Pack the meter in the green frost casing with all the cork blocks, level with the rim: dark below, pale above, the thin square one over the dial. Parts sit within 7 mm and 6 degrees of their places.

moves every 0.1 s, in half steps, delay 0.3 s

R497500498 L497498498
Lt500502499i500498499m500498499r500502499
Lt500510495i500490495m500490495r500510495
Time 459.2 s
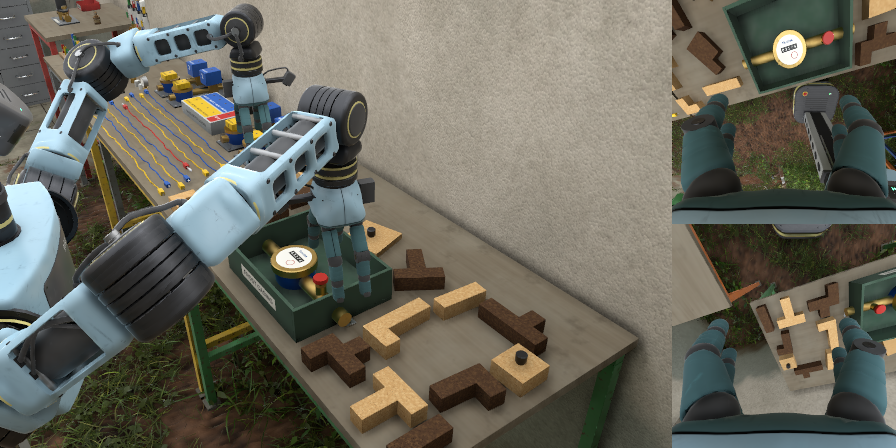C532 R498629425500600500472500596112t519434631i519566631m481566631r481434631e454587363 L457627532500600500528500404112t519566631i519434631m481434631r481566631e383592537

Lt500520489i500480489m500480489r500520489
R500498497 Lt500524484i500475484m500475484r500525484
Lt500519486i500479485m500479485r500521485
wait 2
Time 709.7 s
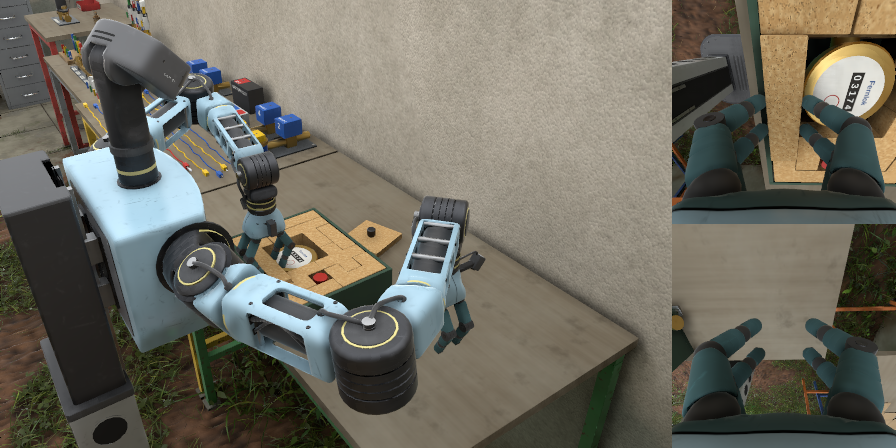C532 R538679443500600500554500416044t519469631i519530631m481530631r481469631e507624373 L459694518499600499584501554036t519526630i519473630m481473630r481526631e417623580

Lt500503501
hold
Li500499501
hold
Lm500499501r500501501
hold
L497494500
L497468500
L497440500
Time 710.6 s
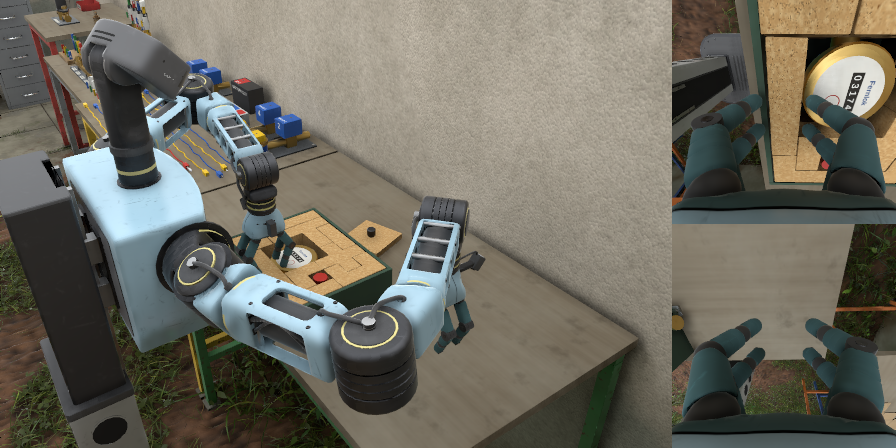C532 R538679443500600500554500416044t519469631i519530631m481530631r481469631e507624373 L459694518499600499584501554045t519530631i519470631m481470631r481530631e417623580

L497444500
hold
L498488499
hold
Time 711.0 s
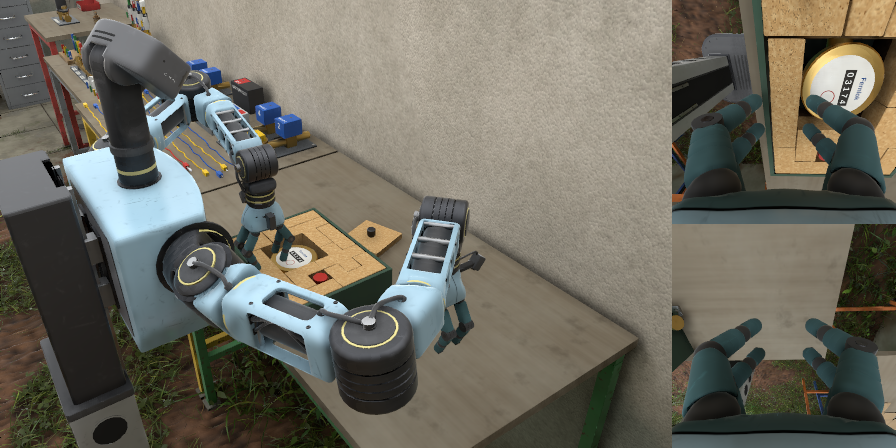C532 R538679443500600500554500416044t519469631i519530631m481530631r481469631e507624373 L459688518499600499584501554045t519530631i519470631m481469631r481530631e416621580

hold
hold
L492518497500498500500t500509500i500491500m500492500r500509500
L488534493501498498500
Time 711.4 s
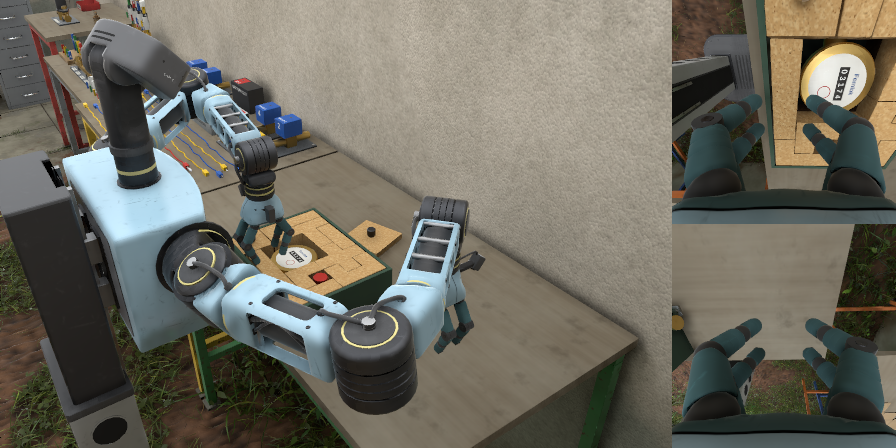C532 R538679443500600500554500416044t519469631i519530631m481530631r481469631e507624373 L459685517499600499584501554045t519530631i519470631m481469631r481530631e416620580

L486536492
L489526494
hold
L496506499
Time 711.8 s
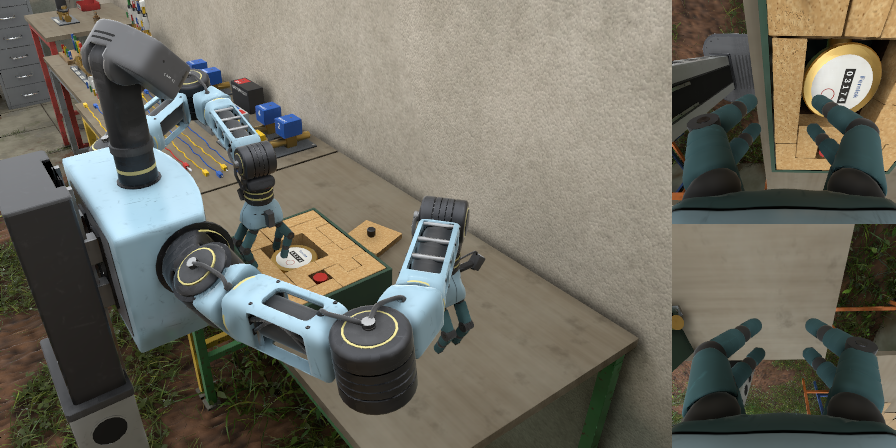C532 R538679443500600500554500416044t519469631i519530631m481530631r481469631e507624373 L458689517499600500584501554060t519538631i519462631m481463631r481538632e417621580

hold
hold
hold
L496520502
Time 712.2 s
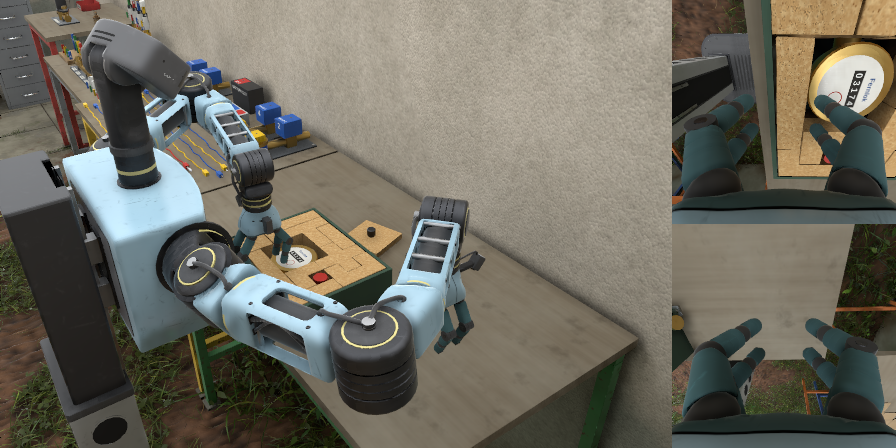C532 R538679443500600500554500416044t519469631i519530631m481530631r481469631e507624373 L457691516500600500584501554062t519539631i519461631m481462631r481539631e417622580

L496538502501500498500e506510499
L491538498
L489520494
L489506494
L492494497
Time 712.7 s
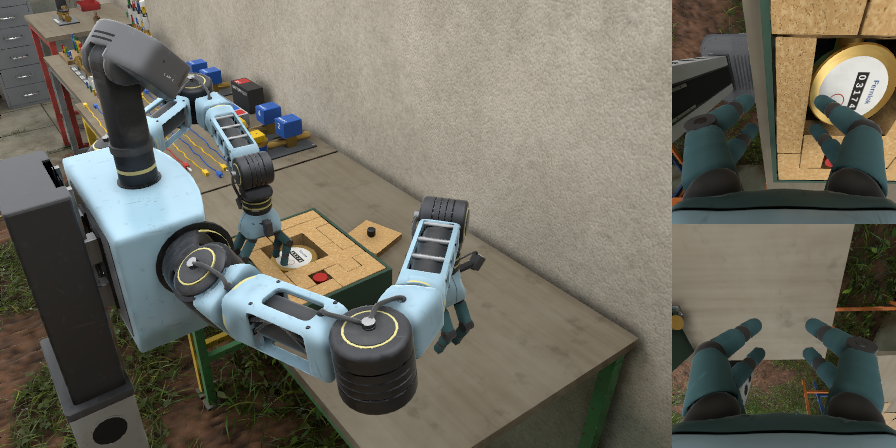C532 R538679443500600500554500416044t519469631i519530631m481530631r481469631e507624373 L457694516500600500584501554062t519539631i519461631m481462631r481539631e417623580

L497466500
L500440503
L502444501
L500466500
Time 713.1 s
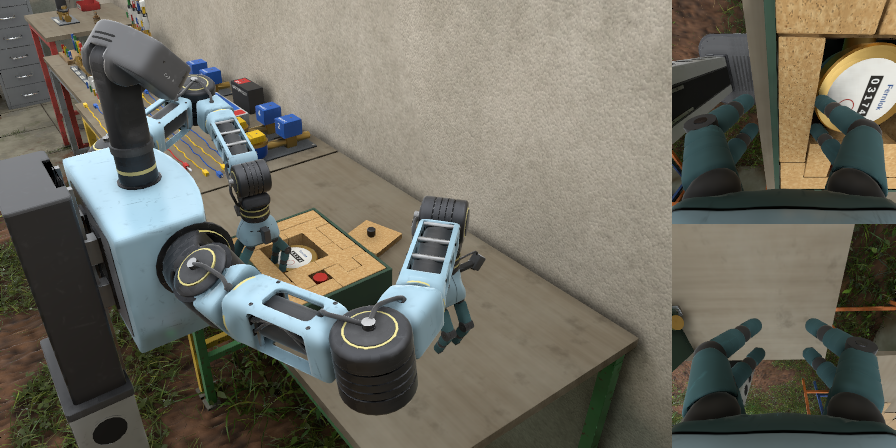C532 R538679443500600500554500416044t519469631i519530631m481530631r481469631e507625373 L456696516500600500584500555062t519539631i519461631m481462631r481539631e417623580

hold
hold
hold
hold
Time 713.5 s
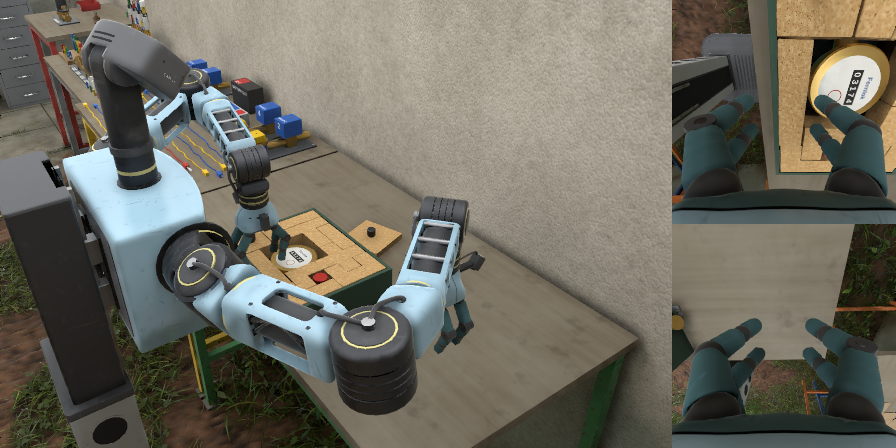C532 R538679443500600500554500416044t519469631i519530631m481530631r481469631e507625373 L456688516500600500584500554062t519539631i519461631m481462631r481539631e416620580

L523500523500476500500t500488500i500512500m500512500r500488500
L551502549500450500500
L583502576500422500500t500488500i500512500m500512500r500488500
L602504594500404500500t500496499i500505499m500506499r500494499
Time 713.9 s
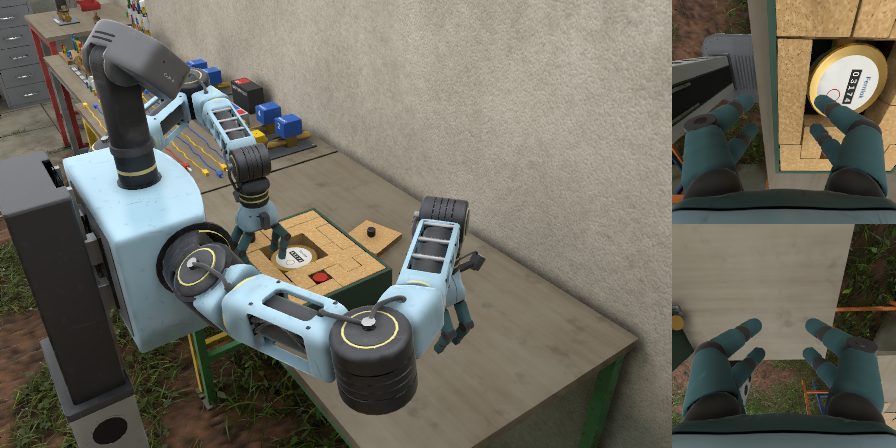C532 R538679443500600500554500416044t519469631i519530631m481530631r481469631e507625373 L457688516500600500583500556059t519537631i519462631m481463631r481538632e416620580

L612504604501392498500t500485496i500522493m500522493r500478493e514504495
L616504609501388498500t500495499i500508498m500508498r500492498e526500489
L618502609501386498500t500485496i500523492m500522492r500478492
L618502609501386498500t500504502i500494503m500493503r500507503
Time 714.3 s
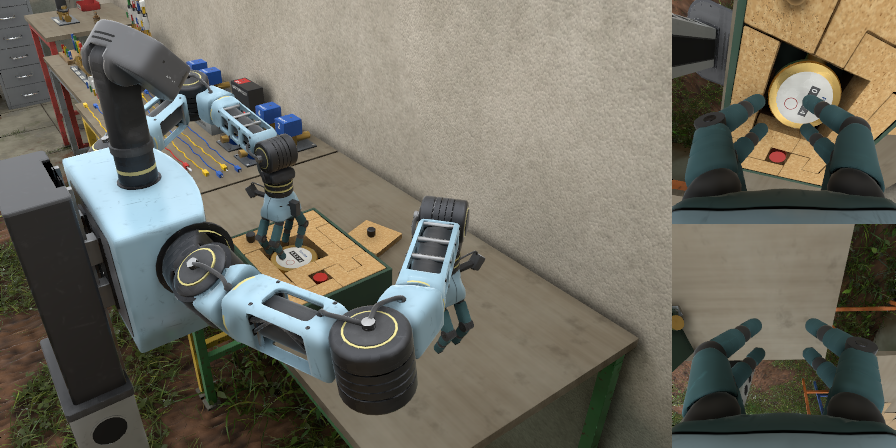C532 R538679443500600500554500416044t519469631i519530631m481530631r481469631e507625373 L470689528499600500553501585037t519526631i519473631m481474631r481527631e415621580

L620504610502388497500r500508503
L618508609502388497500
L612526604502394497500
L602546594502402497500
